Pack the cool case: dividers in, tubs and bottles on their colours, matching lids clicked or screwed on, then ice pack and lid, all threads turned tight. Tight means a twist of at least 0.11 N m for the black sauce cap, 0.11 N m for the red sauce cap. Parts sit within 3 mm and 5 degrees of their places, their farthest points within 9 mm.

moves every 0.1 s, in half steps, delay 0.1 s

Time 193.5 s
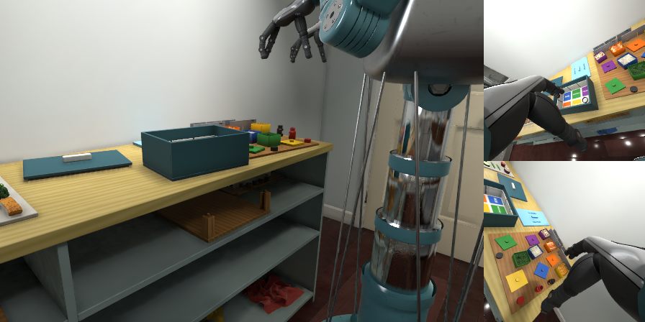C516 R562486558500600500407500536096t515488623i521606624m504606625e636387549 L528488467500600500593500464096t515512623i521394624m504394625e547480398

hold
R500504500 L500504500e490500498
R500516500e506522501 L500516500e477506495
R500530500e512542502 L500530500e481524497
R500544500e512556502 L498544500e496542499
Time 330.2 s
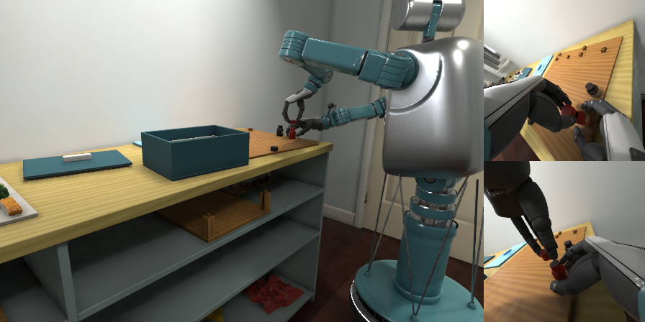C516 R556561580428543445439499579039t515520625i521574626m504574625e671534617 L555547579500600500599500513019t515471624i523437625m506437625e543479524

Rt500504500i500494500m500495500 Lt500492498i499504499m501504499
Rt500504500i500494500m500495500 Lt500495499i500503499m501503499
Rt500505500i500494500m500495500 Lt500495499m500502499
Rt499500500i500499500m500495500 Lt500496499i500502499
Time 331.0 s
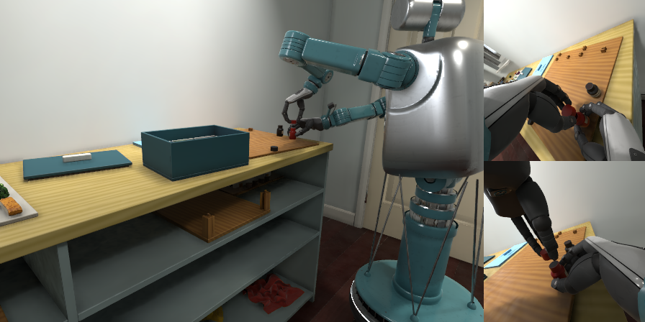C516 R556561580428543445439499579025t515525625i521565626m504565626e671534617 L555547579500600500599500513021t515473624i524436625m506436625e543479524

R500502500t504538483 Lt501487497
Ri496474489 Li499507499m500506498
Rt505537484m501487495 Lt501489497i499506498
Ri495473489 Lt500491498i499505499m500505499
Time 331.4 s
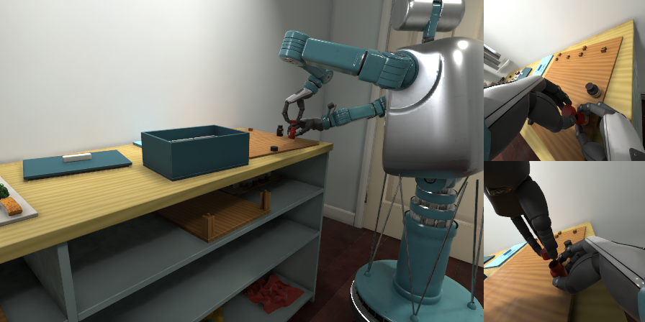C516 R556561580428543445439499579022t515528624i525565626m503565625e670533618 L555547579500600500599500513020t515471624i524437625m506436625e543479524

L500502500t500494499i499503499m500503499
Rt502537484i503472489m501490497 Lt500496499m500502499
Lt500497499i499502499
hold
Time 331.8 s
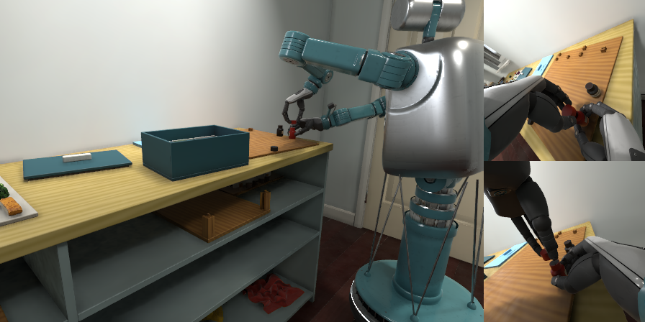C516 R556561580428543445439499579022t518527624i519565626m504563624e670533618 L555547579500600500599500513021t515472624i524437625m506436625e543479524

Lt500497500i500501500m500501500
Rt500537483i504472488 Lt501493499i500503500m500503500
Lt501489498i499505499m500504499
Lt501492498
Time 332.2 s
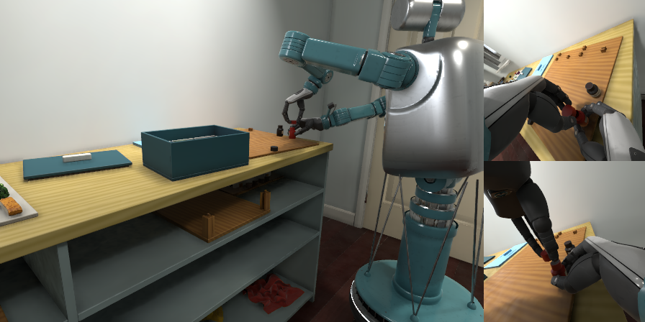C516 R556561580428543445439499579021t518527624i518565626m504563624e670533618 L555547579500600500599500513021t515473624i524437626m506436625e543479524

Rt501537484i497474489 Lt500494499i499503499m500503499
L498506500t500497499i500502499m500502499
L499518504t500498499m500501499
Rt511533486m500487494 L499522504i500501499
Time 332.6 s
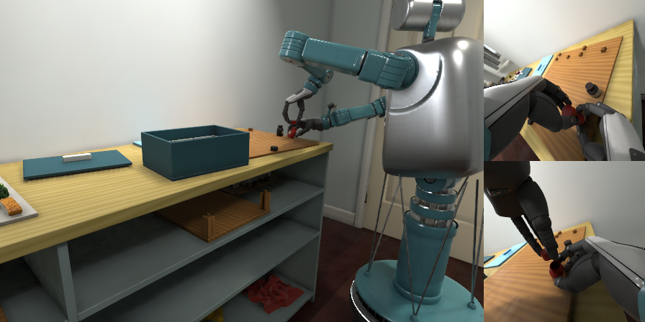C516 R557561580428543445439499579019t512529624i531562625m504564625e670533618 L555547579500600500599500513021t515472624i524437625m506436625e543480524

Rt516528488i487477489 L498518502
Rt517521492i487479491m501491496 L500514500502508500500t501494499i499502499m500503499
Rt518518494i490478491m501495498 L500510500502520500500t501489498i499505499m500505498
Rt504508498i499493498m500499501 L500508500500530500500t502484496i499508498m500508497
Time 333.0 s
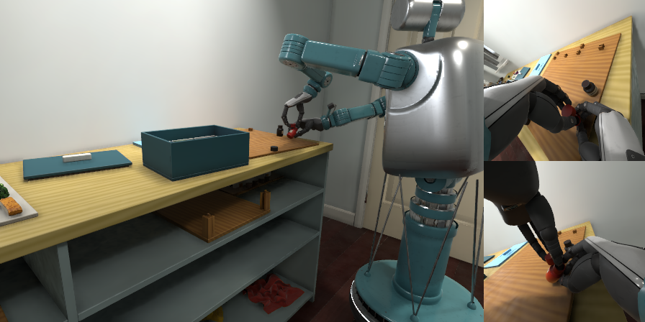C516 R556561580428543445439499579007t506537621i524562625m504557622e670533618 L555551580500600500599500513022t515473624i524437625m506436625e543482524

Rt504509497i499492497m500498500 L500506500500536500500t501483495i499509498e492492475
Rt502492505i502504503m500502503 L500506500500538500500t501486496i499507498
Rt503493505i501503503m500500503 L500506500500538500500t501489497i499506498m500505498
Rt502495504i501501502m500499502 L500508500500538500500t501491498i499505499m500504499
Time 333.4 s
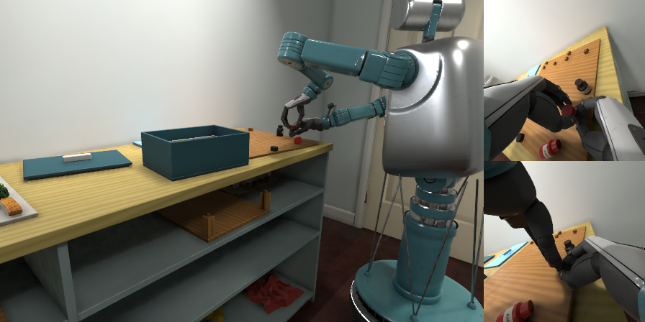C516 R556561580428543445439499579000t513545620i520553623m504556623e670533618 L555553580500600500599500487020t515472624i524437625m506437625e541481519

Rt501502502i500497501m500496501 L500504500500528500500t500494499i499503499m500503499
Rt500504500i500495500m500495500 L500502500500514500500
Rt501507498i500494498m500497499 Lt500496499i499502499m500502499
Rt502522491i499484493m500493496 Lt501496499i499501500
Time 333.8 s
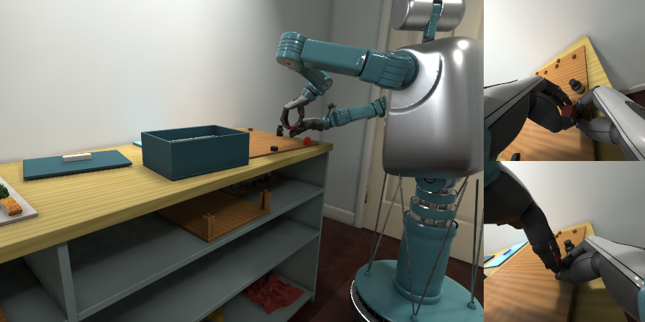C516 R556561580428543445439499579000t515541625i521554626m504553626e670533618 L555554580499600500595500468021t515473624i524438625m507437625e539482515

R500500500t503526488i498482491m500492495 L500500500
Rt502516493i498488495m500495498 Lt502494499i500502500
Rt501505498i497495498m500499500 Lt502492498m500503499
Rt501499500i498498500m501501501 Li500503499
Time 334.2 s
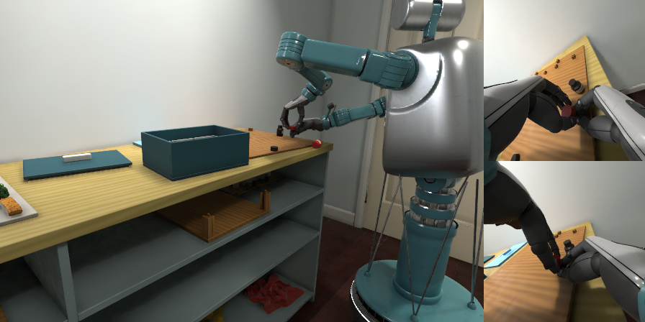C516 R556561580428543445439499579000t514547623i523551625m503550624e670533618 L555554580500600500595500468022t514473624i524437625m507437625e539482514

Ri499498499 Lt501493499
Rt501501499i500497499
Lt501492499i499504499m500504499
Li499503499
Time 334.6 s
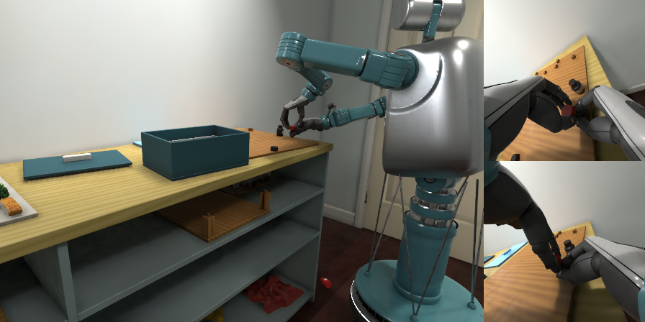C516 R556561580428543445439499579000t514543624i522552626m504551625e670533618 L555554580500600500595500468021t515473624i524437625m507437625e539482514

Rt500502499 Lt501494498m500503499
Lt501496499i499502500m500502499
Lt501497499i500501500
Lt501496499
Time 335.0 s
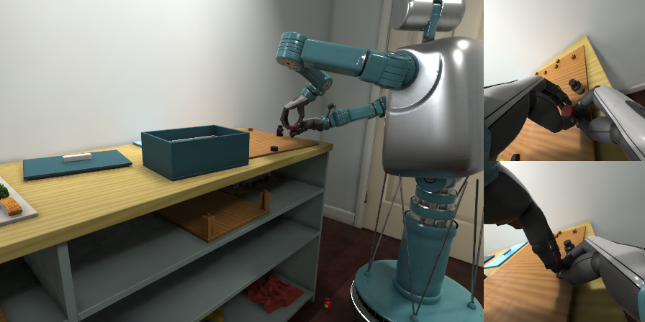C516 R556561580428543445439499579000t514543623i522552626m504551625e670533618 L555554580500600500595500468021t515473624i524437625m507437625e539482514

Li500502499
Lt500495499
Lt501492499i499504499m500503499
Lt501489498i499505499m499505499
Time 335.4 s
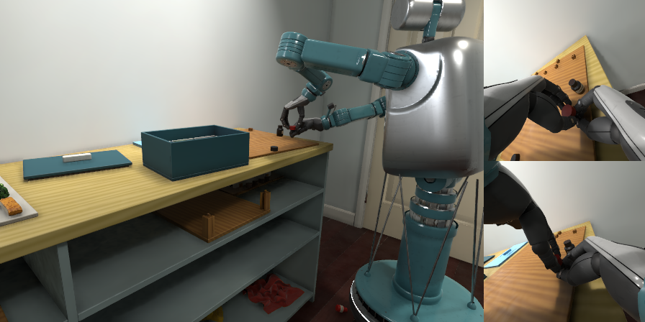C516 R556561580428543445439499579000t514543623i522552626m504551625e670533618 L555554580500600500595500468022t515473624i524437625m507437625e539482514

Lm499505498
Lt501491498i499504499m500504499
Lt500494499i499503499m500503499
Lt500496499i500502499m500502499
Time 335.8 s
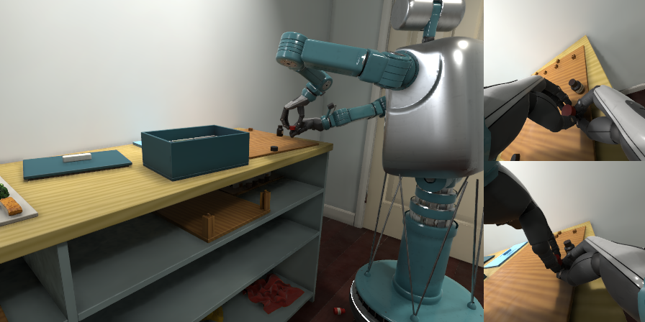C516 R556561580428543445439499579000t514543623i522552626m504551625e670533618 L555554580500600500595500468020t515472624i524437625m506437625e539482514

Lt500497499m500502499
Lt500497499i500501500m500501499
hold
L500500500t501494499i499502500m500502499
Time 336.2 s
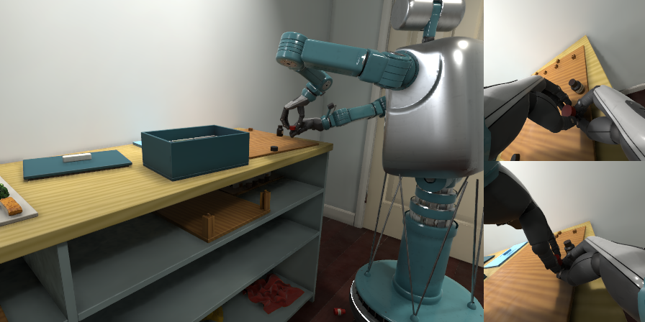C516 R556561580428543445439499579000t514543623i522552626m504551625e670533618 L555554580500600500595500468022t515473624i524437625m506437625e539482514

R502498502 L495488497t501491498i499504499m500504499
R507496505 L489474494
R516490512 L466474479498500500500
R523486519 L442488462498500498500t500494499
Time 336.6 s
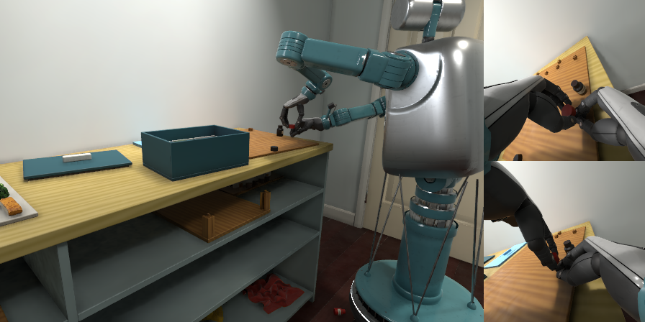C516 R557561580428543445439499579000t514543623i522552626m504551625e671533618 L554551579500600500595500468021t515472624i524437625m506437625e539481513

R532480528t500497500i500503500m500504500 L422504449498500498500m500503499e487508413
R541474532t500484501i502515501m499515501 L411518445496500499500t500495499i500503499
R540476522502500498500t500474501i501524501m500523501 L415528446496500499500t500496499m500502499
R533484505505498493500t500476501i499523500m500520500e516466526 L422534451i500502499
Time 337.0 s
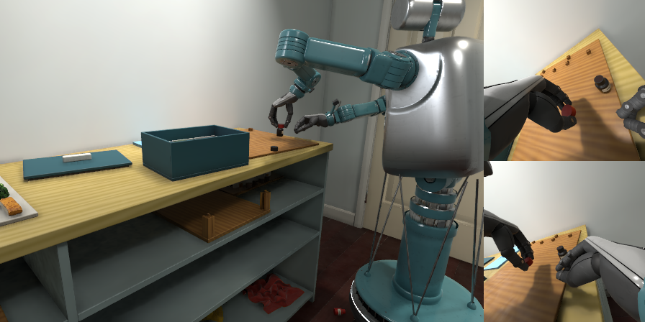C516 R562558584428543445439499579000t514541623i522553626m504554625e678530624 L541551571501600498595499468021t515473624i524437625m506437625e537482497

R535484491510496486500m500513500 L439540461498500498500t500497500
R544480485513494482500t501494500 L457542472t500495499i499502500
R558474483517492479500i499501499 L478538485t501492498i499503499m500503499
R566470480519492477500t501500500 L491530495t500493498
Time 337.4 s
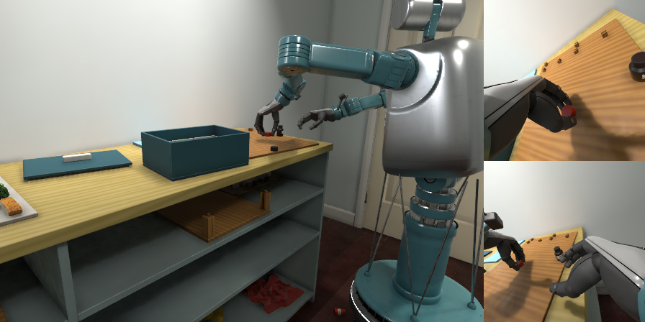C516 R572553585433553447437499578047t514515624i522579626m504577626e680522629 L526559561502600496595497468022t515473625i524437625m506437625e536488486

R571470477520492475500e504416524 L500520500t500495499i500503499m500502499
R571470475522492472500 L500512502t500494499m500503500e498512502
R565472478522492474500 Lt501491498i499505499m500504499e499512496
R558476481519492479500 Lt501490498i499504500
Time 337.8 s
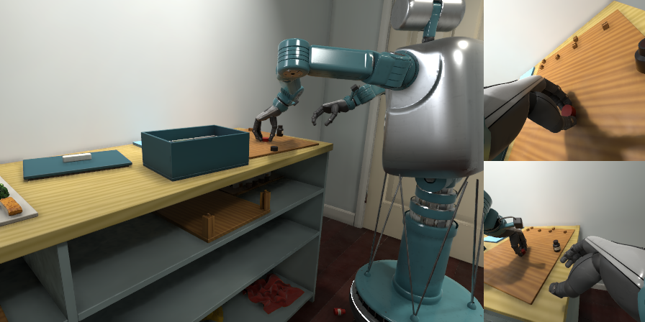C516 R587548580447570453433500575048t515515624i521578625m504578626e681506634 L525564561502600496595497468021t515473624i524438625m506437625e536490486

R548480485515494482500 L502504500t501492499i499502500
R539484488512496484500 Lt500494499m500502499
R527486490508496489500 Lt500495499i500501499
R517492493507496493500 Lt500496499m500501500
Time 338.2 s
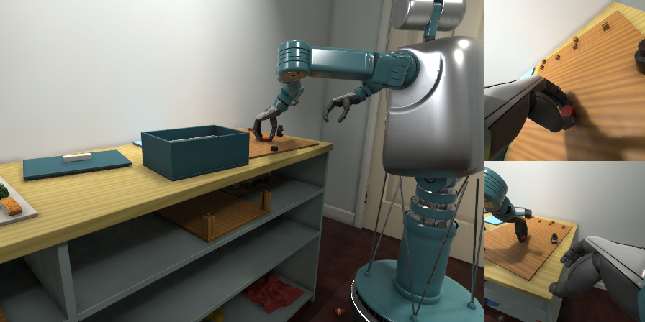C516 R597544577458581459431500572048t515515624i521578625m504578626e681494634 L525563561501600497595497468021t515473625i523438625m506437625e536491485

R510496497 Lt500497499
Lt500498500i500499501m501500500
Lt500497500i500500501m500501500
Lt501495499m500501499
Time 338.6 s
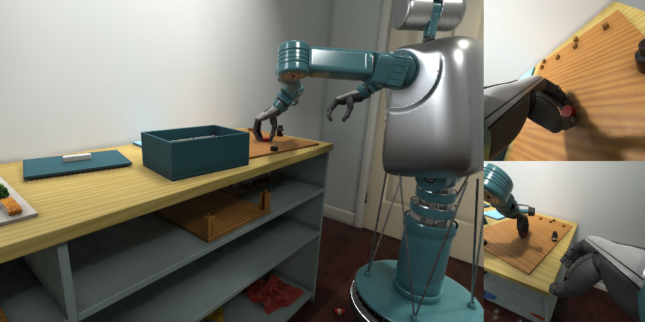C516 R601543576462584462429500570048t515515624i521578625m504578626e681492634 L525564561502600497595497468022t515474625i524438625m506437625e536491485

Lt501497499
Li500499500
hold
Rt500498501i500503501m500501500
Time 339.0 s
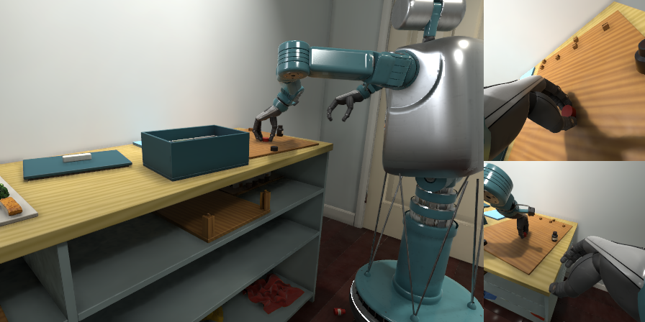C516 R601543576462584462429500570048t515515624i521578625m504578626e681492634 L525563561501600497595498468022t515474625i524438625m506437625e536491485

Rt500491501i501511502m501507501
Rt500481501i502520501m501517501
Rt500477498i502520498m502523499
Rt500482497i502514497m502520499
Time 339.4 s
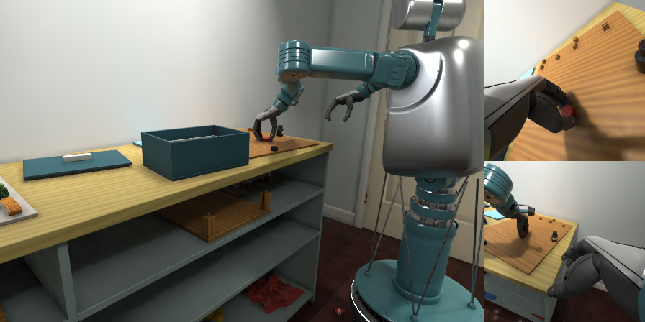C516 R601543576462584462429500570068t515505626i522591627m505586627e681492634 L525564561502600497595497468022t515474624i524438625m506437625e536491485

Rm501512499
Rt500496499
hold
Rt500501501i500498501m500499500 Lt500498499m500500501
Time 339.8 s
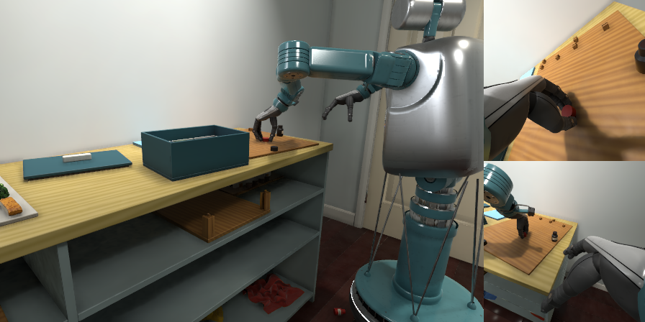C516 R601543576462584462429500570096t515488623i524605625m506606626e681492634 L525564561502600497595497468022t515474624i524438625m506437625e536491485

R491502505498504502500t500507502i500492501m500493500 Lt500499500m500500501
R477504511495508507500t500512502i500488501m500488500 L500502500t500501500m500500499
R463508520490512512500t500512501i500489500m500489500 Lt500501500i500499500m500499499
R449510526484516517500t500510500i500490500m500489500e498538500 L500500500t500502500i500498500m500498499
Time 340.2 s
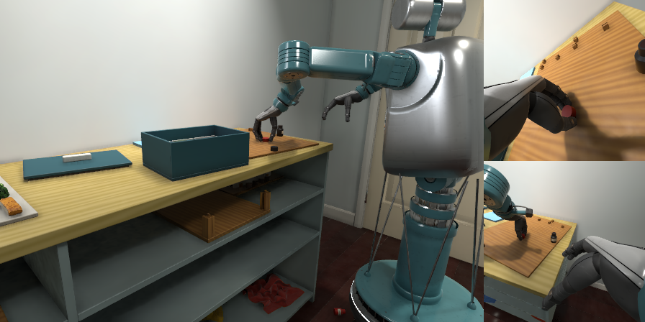C516 R599543578459583461431500572089t515494625i524596626m506599626e681493634 L525563561502600497595497468023t515475625i524437625m506437625e536491485

R438512532483520521500i500490500m500489500e493546497 L500494500t500502500i500496500m500497500
R430514535481522523500i500490499m500488499e489558492 L500488500t500504500i500493500m500495500
R427514537481524525500t500502498i500492499m500490499e488564488 L500476498t500505500i500490501m500492501
R427514537484524527500t500508499i500496500m500495500e485566482 L501464496500502500500m500493501
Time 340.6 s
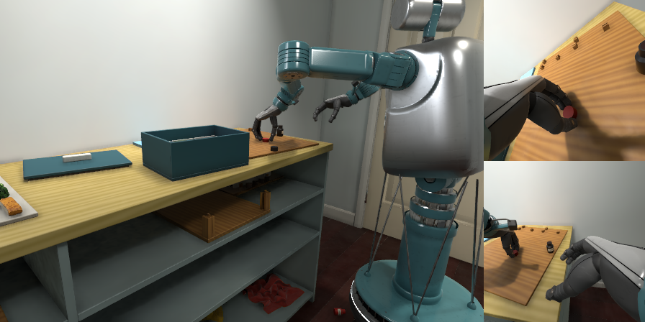C516 R588545583446573459440500580066t515505626i524584626m506587626e679503634 L525563561502600496595497468028t515477624i524435625m506434624e536491485

R427516537484524529500t500510499m500497500e480566475 L505456477500512500500t500502500i500496500
R426518535486524528500t500506500i500496500m500496500e479578467 L507454452500522500500m500498500
R430520533488524528500t500501500i500499500m500499500e481594456 L510462430502530502500
R434524530490522526500t500502500i500499500m500499500e486604446 L512472417502536502500
